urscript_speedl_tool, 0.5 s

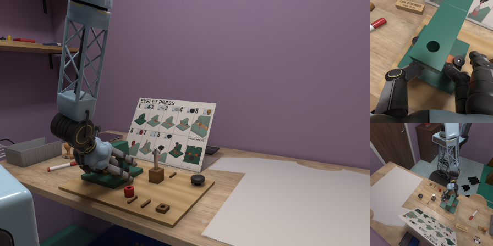R -286 354 840, 5 72 69, 100 0 -7, 19, tips 0 -22 175, 30 97 176, 0 20 178, -30 94 176. Base. Camera 405, 0 21 98, 100 0 0

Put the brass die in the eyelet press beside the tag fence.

speedl(in_tool([-0.005, 0.004, -0.028, 0.00, 0.00, 0.00]), a=5)
rq_move(184)
set_thumb([0.000, -0.029, 0.002])
set_index([0.000, 0.032, -0.018])
set_middle([0.000, 0.029, 0.001])
set_ring([0.000, 0.032, -0.016])
set_base([0.000, 0.000, 0.000])
